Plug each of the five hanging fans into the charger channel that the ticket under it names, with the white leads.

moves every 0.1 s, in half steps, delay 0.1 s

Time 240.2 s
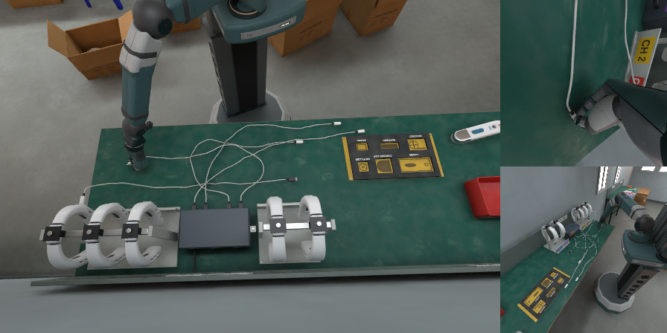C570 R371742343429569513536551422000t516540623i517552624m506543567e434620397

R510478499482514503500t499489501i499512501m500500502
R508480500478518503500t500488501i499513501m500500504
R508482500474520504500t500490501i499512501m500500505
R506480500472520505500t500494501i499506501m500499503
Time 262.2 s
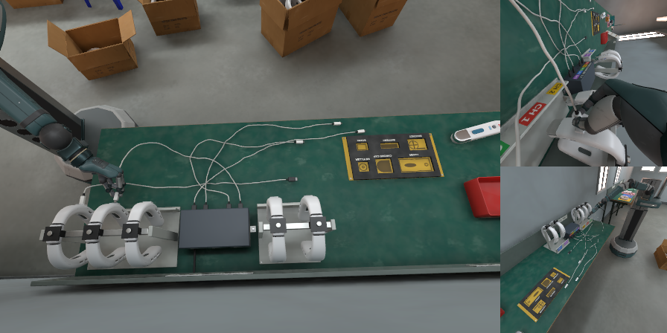C570 R383703301498575434600501498001t516535624i516558626m507545562e299616385

R501498496
R500500494
R500500494t501513496i503486495
R500500494t500516494i503483493
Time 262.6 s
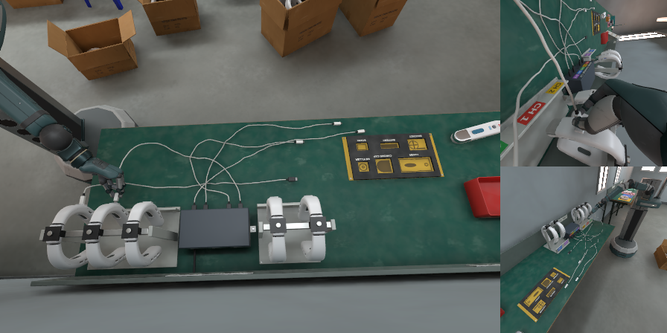C570 R383703300498574433600501499001t517535624i516558626m507545562e299616384

Rt500518493i503481492
Rt500521492i503479491
Rt500524490i504477489
Rt501526489i505474487
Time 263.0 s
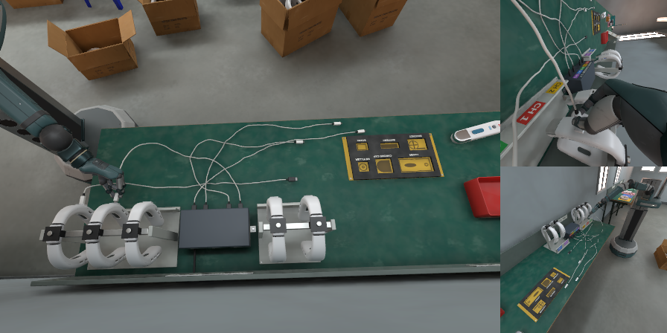C570 R383703300498574433600501498001t517535624i517557625m507545562e299617384

hold
hold
hold
R498498501
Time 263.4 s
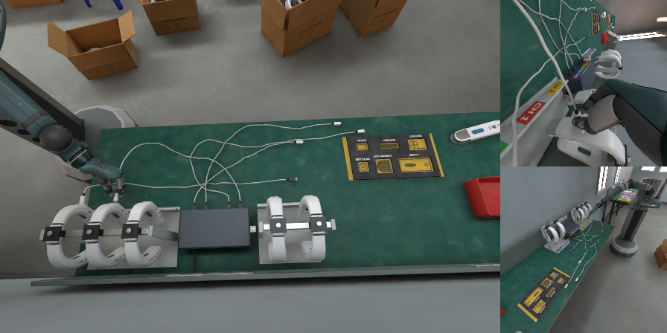C570 R383703300498574433600501498001t517535624i516557625m507545562e299617384

R498500507
R497500505
Rt501523491i504477490
R499498496t500515495i503484494
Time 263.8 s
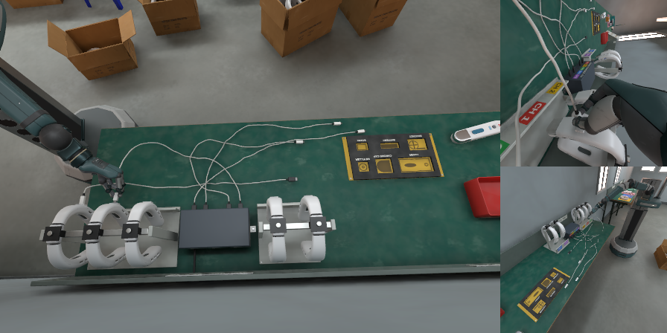C570 R383702300498574433600501498001t516535624i516557625m507545562e299616385

R498500494t500511497i502488496
R500500494
R500500494t500515495i502485494
R500500494t500518494i502483493
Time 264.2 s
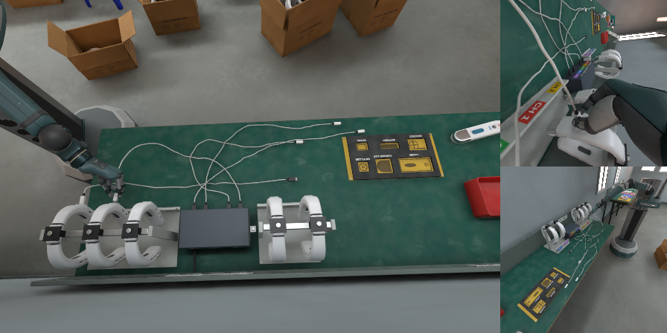C570 R383702300498574433600501498002t516534624i517557626m507545562e299616384

Rt501520492i503480491
Rt501523491i503478490
Rt501525489i504476488
Rt501526489i503474487
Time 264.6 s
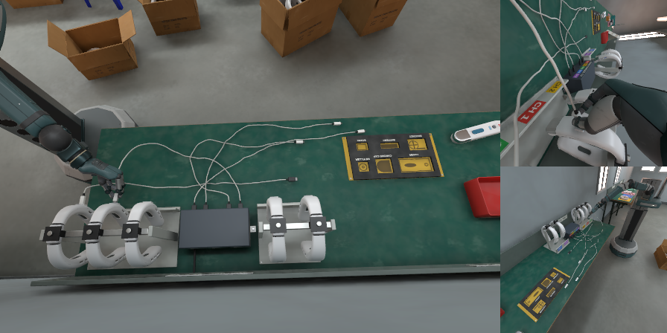C570 R383703300498574433600501498001t516535624i518557626m507545562e299616384

hold
R501498496
R500498494497500499500
R498496494494498500500
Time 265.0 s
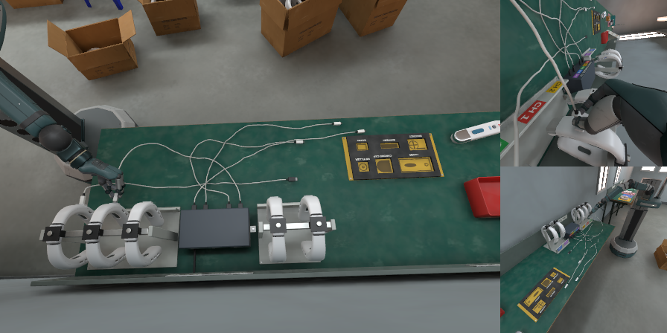C570 R383702300498574433600501498001t516535624i517557625m507545562e299616384

R496496495489494499500
R496496495485494498500
R496496495485494498500
R496498495483494499500
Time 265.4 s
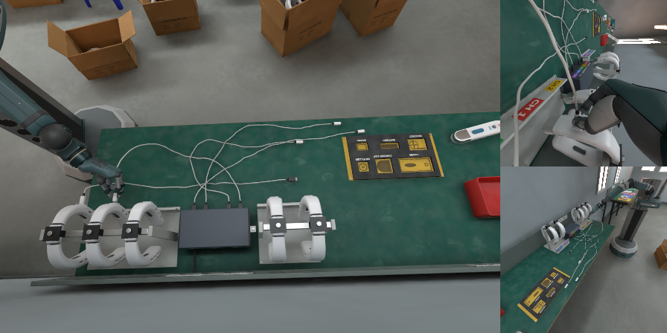C570 R383702300502568427600500503001t516535624i517557625m507545562e299614385

R496500495482494497500
R495504497480494498500
R496504499479492498500
R496506499478492496500
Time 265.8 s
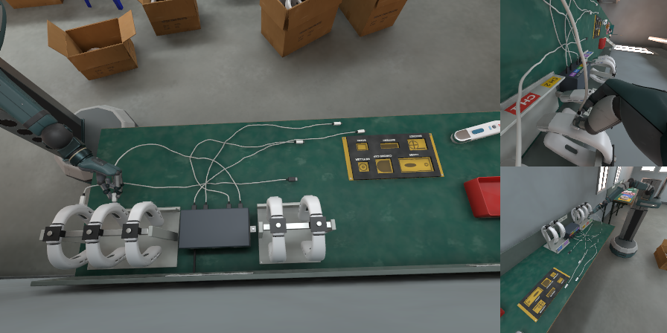C570 R382701299507557418600500508000t515535624i517557625m507545562e299614385

R495506497478494496500
R497504497485496498500
hold
Rt505526489i504475488
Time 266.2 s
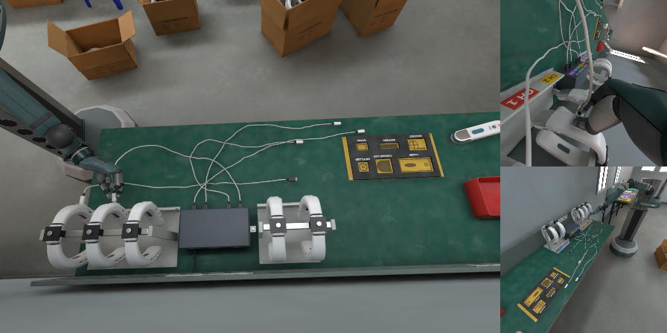C570 R382702299510549413599499511000t514535624i517557625m507545562e299615385

R499498496
hold
hold
hold
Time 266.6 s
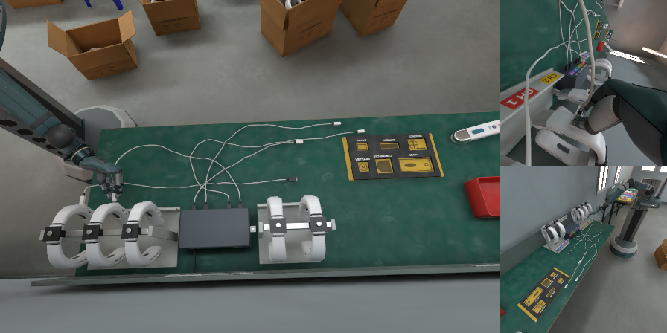C570 R382702299510549413599499511001t516535624i516557625m507545562e299615385

hold
hold
hold
hold
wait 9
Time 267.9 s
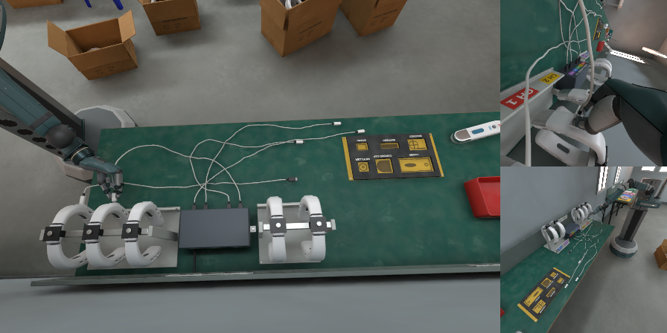C570 R382702299510549413599499511001t516535624i516557625m507545562e299615385

hold
hold
hold
hold
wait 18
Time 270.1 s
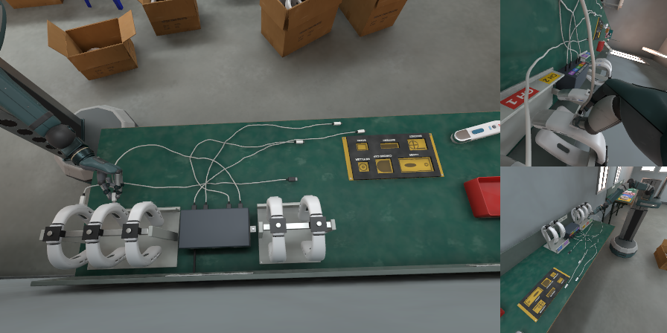C570 R382702299510549413599499511001t516535624i516557625m507545562e299615385

hold
hold
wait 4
R500500500
R501502502
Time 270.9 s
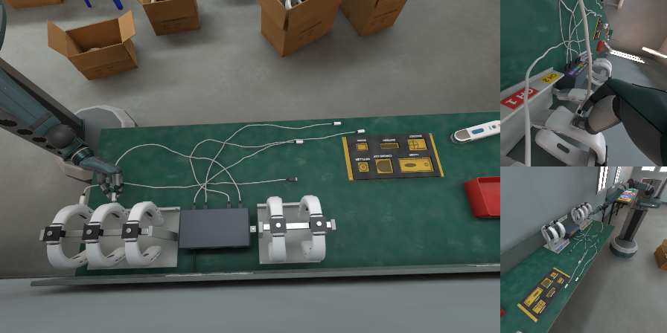C570 R382702299510548413599499511001t516535624i516557625m507545562e299615385

R503502501
Rt502520492i503482492
R503500501500500500500t502512496i502489496
R502500499
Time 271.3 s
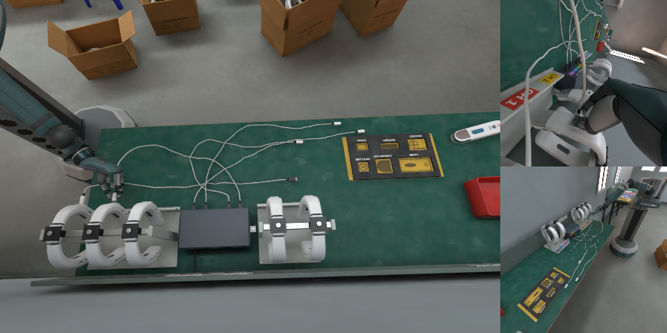C570 R382702299510548413599499511001t516535624i516557625m507545562e299616385

hold
R501500497t501512496
hold
hold
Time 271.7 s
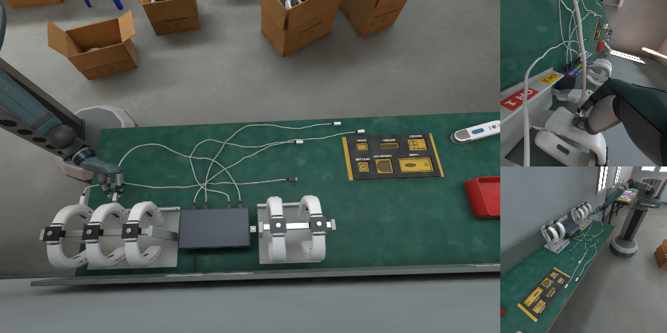C570 R383702299510549413599499511002t516535624i516557625m507545562e299616385

R501500502t501517494i502484494
R501502504t502519493i503482493
R501504504t502517494i503484494
R501506502t501512496i502489496
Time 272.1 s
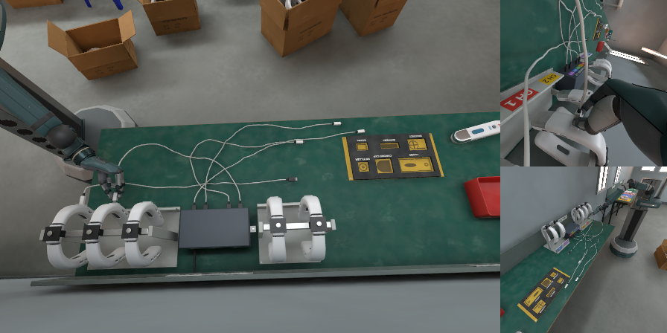C570 R383703299511549413599499511001t516535624i516557625m507545562e300616385

hold
hold
Ri502488496
hold
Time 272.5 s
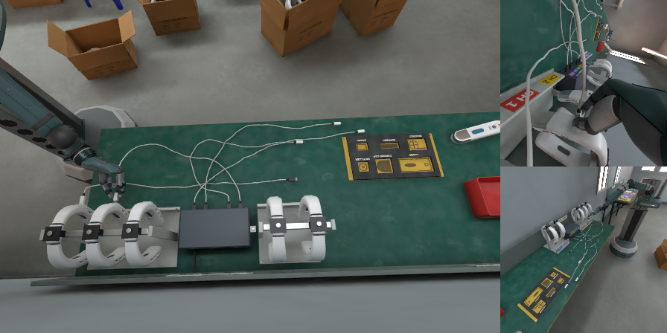C570 R383703299511549413599499512002t515535624i516557626m507545562e300616385

hold
R498500501
hold
R499500498
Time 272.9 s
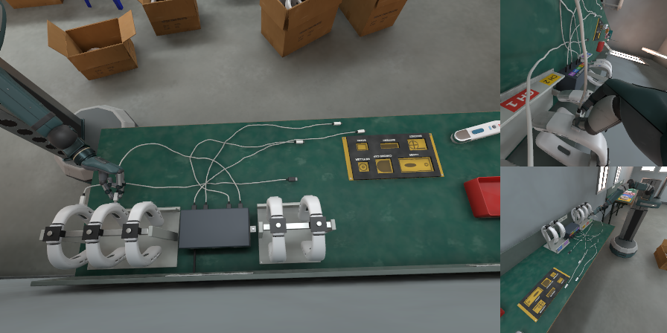C570 R383703300511549413599499511001t515535624i517558626m507545562e300616385

hold
R499500496
R500500494
hold
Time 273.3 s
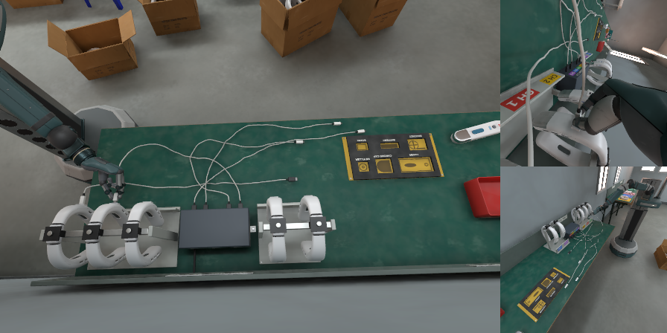C570 R382703299510548413599499511001t515535624i517558626m507545562e300616385

Rt502515495i502485494
Rt502517494i502482493
Rt503520493i503480492
Rt503523491i504478490
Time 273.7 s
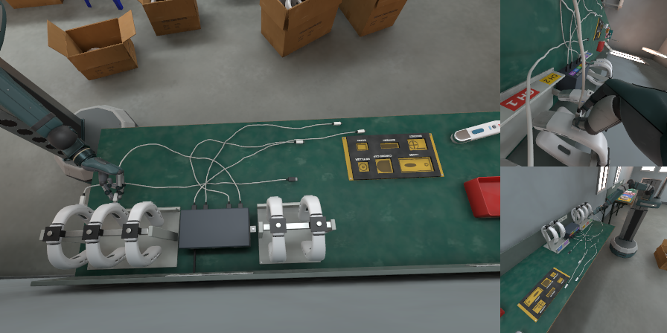C570 R383703299510549413599499511001t516535624i516557625m507545562e300617384

Rt503526489i505475488
R501500502i504474488
R499500504
R500502506t503523491i504477490
